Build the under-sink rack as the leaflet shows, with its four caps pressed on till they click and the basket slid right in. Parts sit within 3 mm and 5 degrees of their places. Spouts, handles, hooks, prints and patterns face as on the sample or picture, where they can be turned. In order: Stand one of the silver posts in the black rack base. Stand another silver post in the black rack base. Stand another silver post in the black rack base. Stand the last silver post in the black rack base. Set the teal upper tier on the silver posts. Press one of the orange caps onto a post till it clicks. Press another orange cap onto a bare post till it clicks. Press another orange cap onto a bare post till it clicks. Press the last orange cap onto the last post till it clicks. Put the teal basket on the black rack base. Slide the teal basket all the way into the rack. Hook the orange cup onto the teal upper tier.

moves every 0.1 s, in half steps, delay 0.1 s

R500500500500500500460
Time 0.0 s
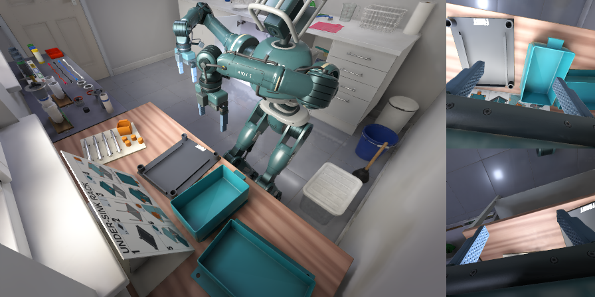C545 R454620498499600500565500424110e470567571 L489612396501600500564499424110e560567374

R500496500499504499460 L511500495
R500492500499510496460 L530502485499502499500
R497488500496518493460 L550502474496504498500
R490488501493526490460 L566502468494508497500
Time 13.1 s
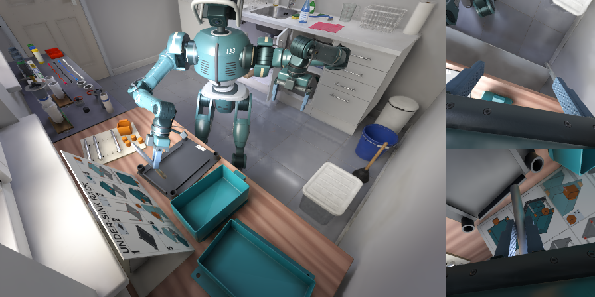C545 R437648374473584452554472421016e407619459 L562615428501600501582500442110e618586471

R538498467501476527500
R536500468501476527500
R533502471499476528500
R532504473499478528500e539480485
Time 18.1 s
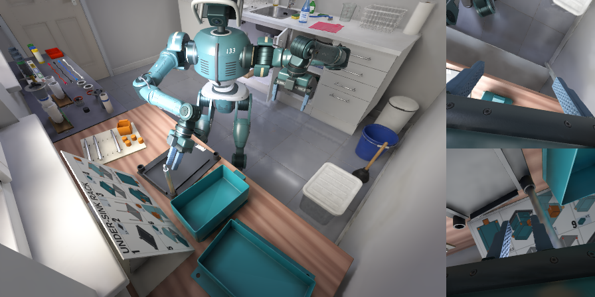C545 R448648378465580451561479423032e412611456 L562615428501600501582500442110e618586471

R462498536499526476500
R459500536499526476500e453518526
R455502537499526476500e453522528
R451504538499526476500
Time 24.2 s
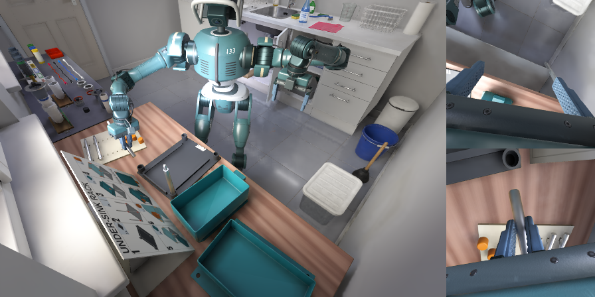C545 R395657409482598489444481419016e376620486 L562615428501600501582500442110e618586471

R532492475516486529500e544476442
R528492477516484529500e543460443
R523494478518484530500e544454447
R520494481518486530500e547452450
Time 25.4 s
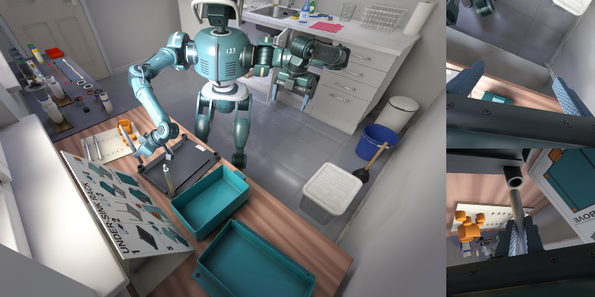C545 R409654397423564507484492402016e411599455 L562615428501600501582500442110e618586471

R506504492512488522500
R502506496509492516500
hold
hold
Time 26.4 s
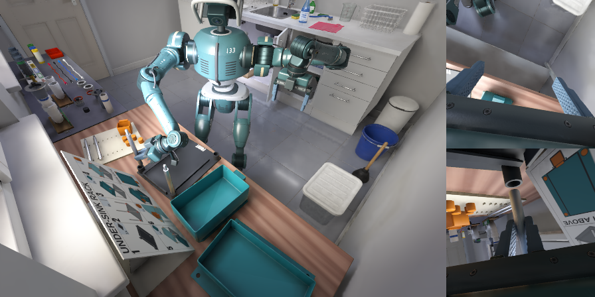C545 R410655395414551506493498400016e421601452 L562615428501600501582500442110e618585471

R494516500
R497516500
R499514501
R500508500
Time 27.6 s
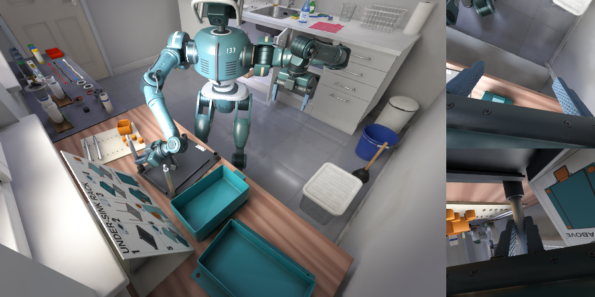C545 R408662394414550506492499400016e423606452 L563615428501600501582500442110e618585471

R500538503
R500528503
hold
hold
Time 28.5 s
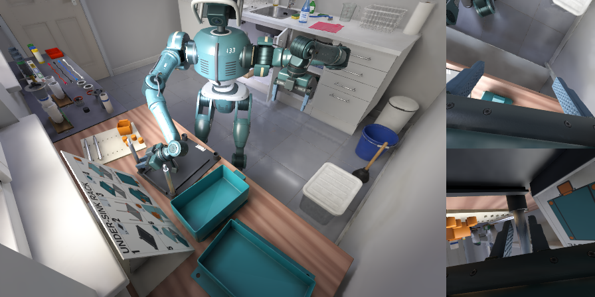C545 R408666394414550507492500400030e424609452 L562615428501600501582500442110e618585471

hold
hold
R517486498
R535472497
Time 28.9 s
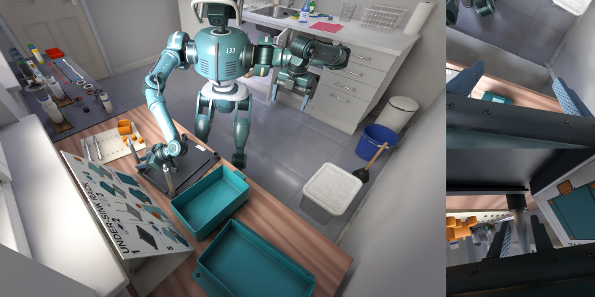C545 R408666394414551507492500400032e424608452 L562615428501600501582500442110e618585471

R545466496499500499500
R545466496496502496500
R537472504490506487500
R524476513486508477500
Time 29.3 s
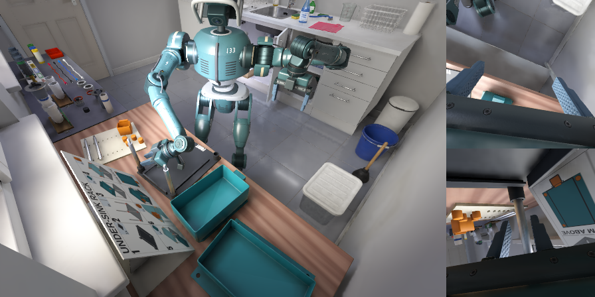C545 R417659394415552506492499400032e428605451 L562615428501600501582500442110e618585471

R509480524484510471500e437456512 Le500502500
R498484532482512470500e427452519
R490488539482512470500e420450529
R485490542482512470500e418452536
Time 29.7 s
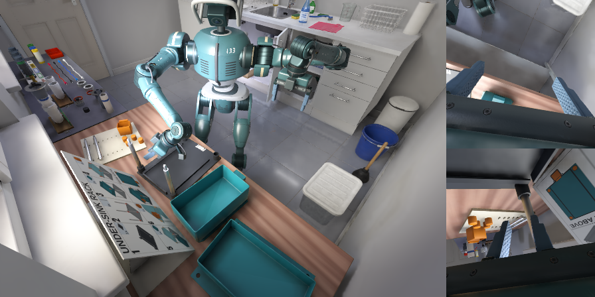C545 R420654400429571504482488402032e412593455 L562615428501600501582500442110e618586471

R479492542482512470500
R472494543482512470500
R464496540482510470500
R457496538482510470500
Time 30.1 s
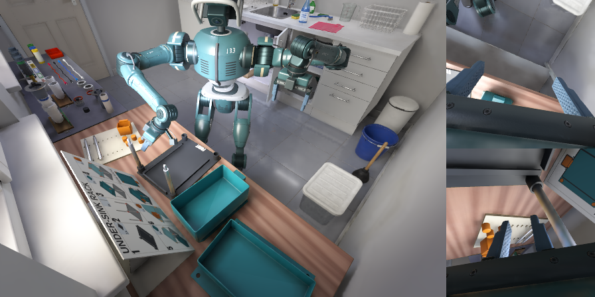C545 R415653408445583500472481406032e397589463 L562615428501600501582500442110e618585471

R448498535482512470500
R441500531484512471500
R433502528484510471500
R424504525484510471500
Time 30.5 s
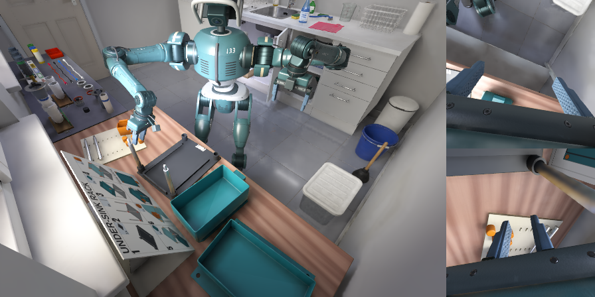C545 R403652416467594490459476412032e375590484 L562615428501600501582500442110e618585471

R417508520482512470500
R412510517482512470500
R408512513484512471500
R406512509484512471500
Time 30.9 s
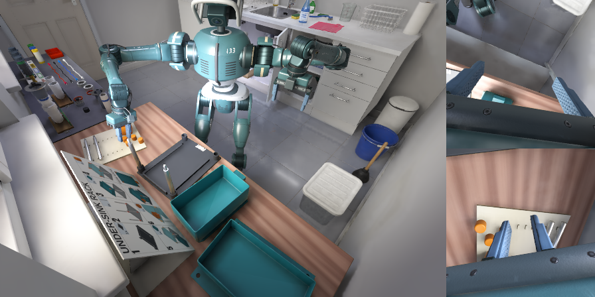C545 R387653420485597481448476418032e366594499 L562615428501600501582500442110e618585471

R411514505482512473500
R414514502481512471500
R421514498482512470500
R427514495484512471500
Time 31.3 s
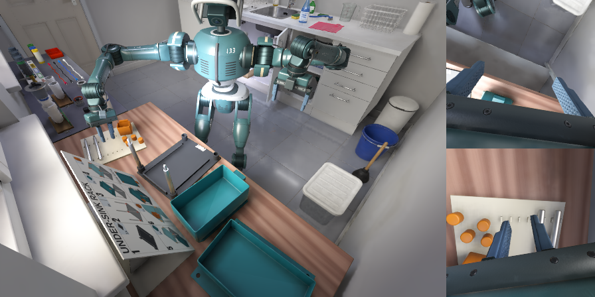C545 R368656421505595469436479426032e362598513 L562615428501600501582500442110e618585471

R431514494484512471500
R435512493481512471500
R441512493481512471500
R448512492484512471500
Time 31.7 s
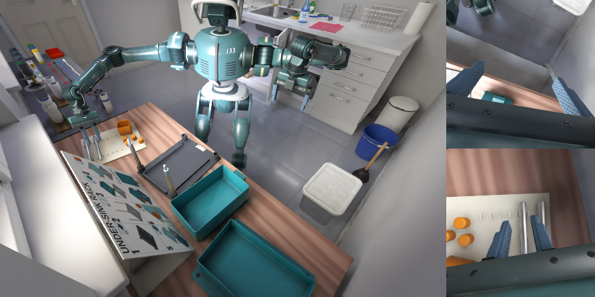C545 R352659419523587456426486434032e362601515 L562615428501600501582500442110e618585471

R455514490485512473500
R461518493484510474500
R473518495486508480500
R485516495491506484500
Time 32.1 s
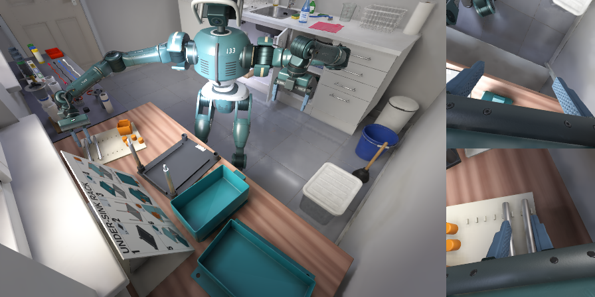C545 R342662417536575444419496442032e363607509 L562615428501600501582500442110e618585471

R494508497495504491500
hold
hold
hold
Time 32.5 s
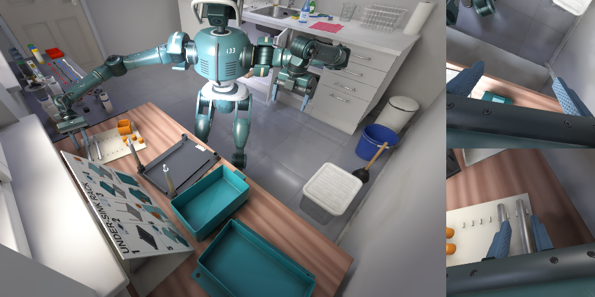C545 R340664417540569440417499444032e364609507 L562615428501600501582500442110e618585471

R499518501
R499536501
R500544500503500500500
R500542500
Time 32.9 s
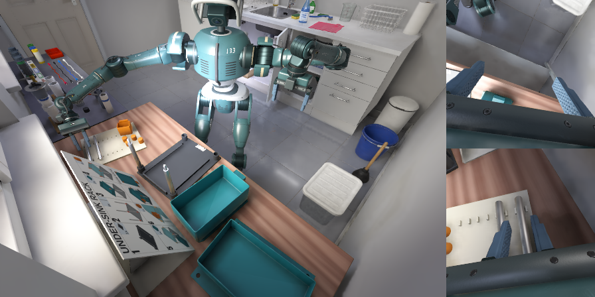C545 R340669417540570440417500445032e365612505 L562615428501600501582500442110e618585471

R501534501
R500528500
R500516500
hold
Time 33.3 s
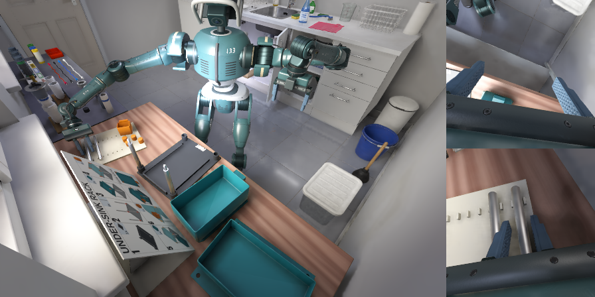C545 R340676417540570441417500445032e366615503 L562615428501600501582500442110e618585471

hold
R499500501500500500468
hold
hold
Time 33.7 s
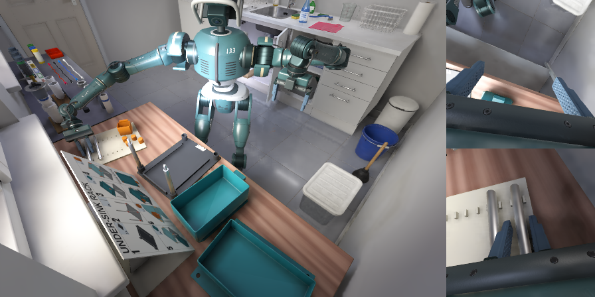C545 R340676417540570440417500445024e366615503 L562615428501600501582500442110e618585471

hold
hold
hold
R500478500500500503500
R504456502500496506500
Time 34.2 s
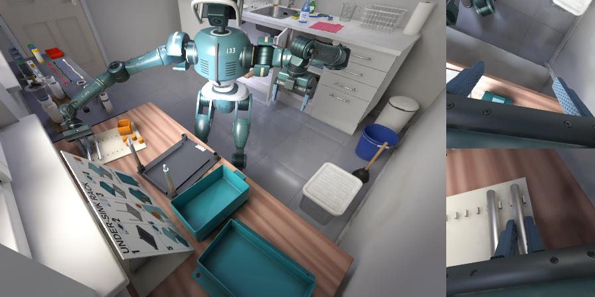C545 R340676417540570441417500445016e366614504 L562615428501600501582500442110e618585471

R517444503500488514500
R534446504501482521500
R554454507499478525500
R566464509501476527500
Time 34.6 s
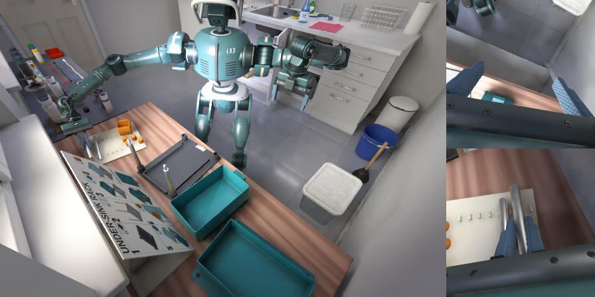C545 R345664418536575444423490437016e362606513 L562615428501600501582500442110e618585471

R578470509501474527500
R582476508501474527500
R586480509501476527500e495480527
R589480509502476528500
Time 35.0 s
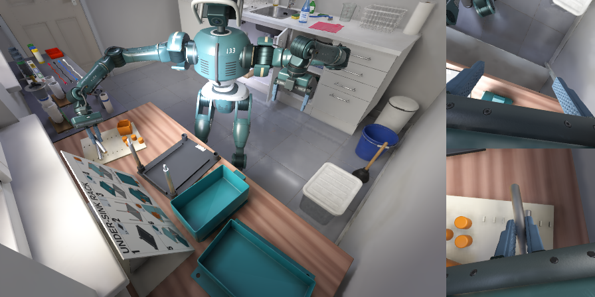C545 R359659420529581449438476426016e361603520 L562615428501600501582500442110e618585471

R590480508499476528500
R593480508499476528500
R595478510501476527500
R597476510502476528500
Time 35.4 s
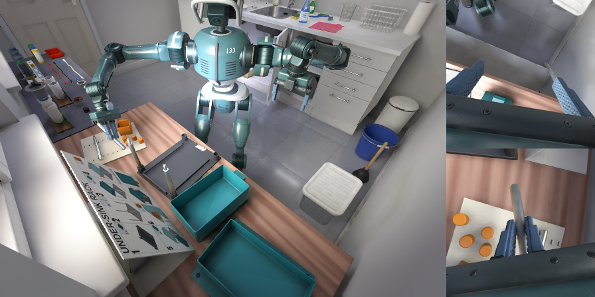C545 R379655422519586453458464417016e361600523 L562615428501600501582500442110e618585471

R597478510502476528500
R599476508502476528500e507486455 Le500502500
R600480504501476527500e510482441
R602484500501476527500
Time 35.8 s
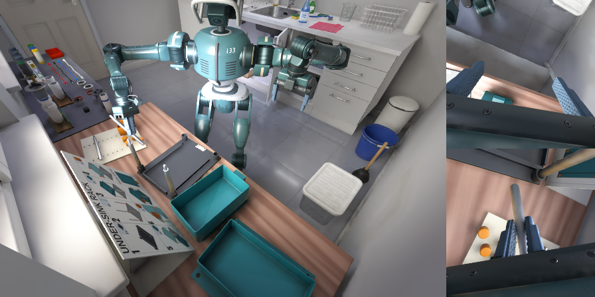C545 R402649425506590456485457411016e362598512 L562615428501600501582500442110e618586471

R603490496502476528500
R601494493501476530500
R601498490499476528500
R601498490501476527500e558478395
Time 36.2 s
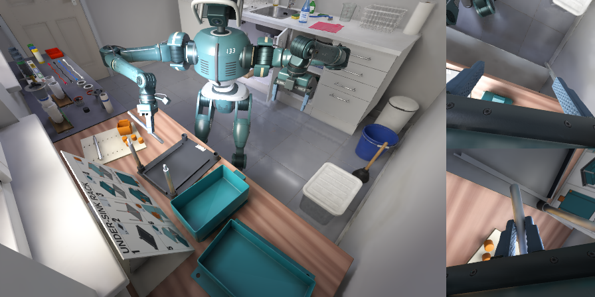C545 R422647424495590457508457410016e367595497 L562615428501600501582500442110e618586471

R598500490502476528500e574472394
R594500488501476527500e582478403
R594502488501476527500
R591500488499476528500
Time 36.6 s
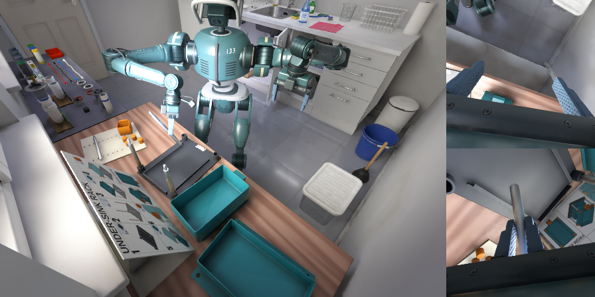C545 R443647422484588455532462413016e382590475 L562615428501600501582500442110e618585471

R588500488499476528500
R585502488501476527500
R582502488502476528500
R582502488501476530500
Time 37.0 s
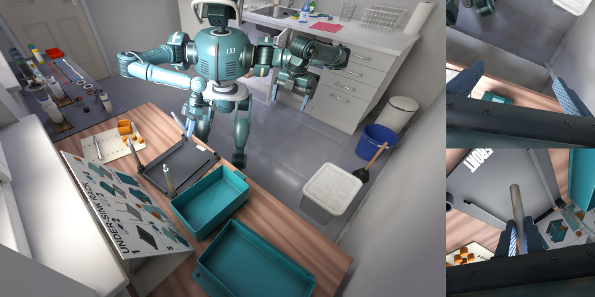C545 R462648420474583451554471421016e404588459 L562615428501600501582500442110e618585471

R580502488499476528500
R574504488499476528500
R570504489501478527500
R563506490501478524500
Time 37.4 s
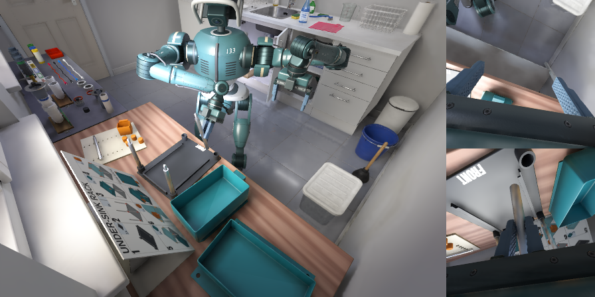C545 R480648417465577446572486433016e426586452 L562615428501600501582500442110e618585471

R548510490499482520500
R533512491500486514500
R516508496500492508500
R504504499500498503500
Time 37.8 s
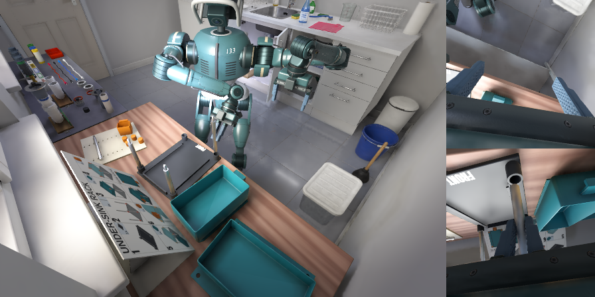C545 R490650415461571441582498443016e441587451 L562615428501600501582500442110e618585471

R500500500
hold
R500502500
R499510499
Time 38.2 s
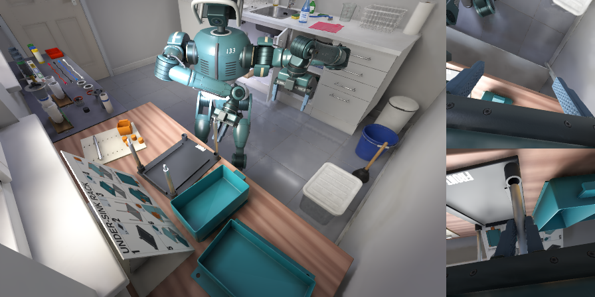C545 R491651415460570441582499443016e442587451 L562615428501600501582500442110e618585471

R499518496
R499520496503500500500
R499518499
R499512501
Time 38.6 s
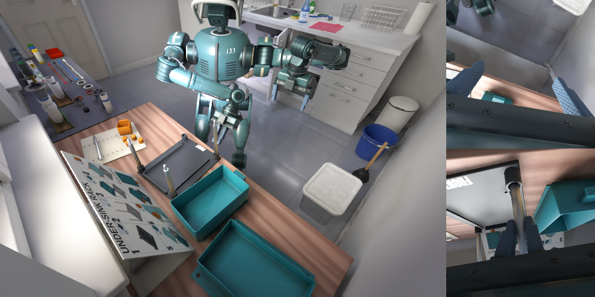C545 R491654415460571442582500443016e442589451 L562615428501600501582500442110e618585471

hold
hold
R501516501
R500526503
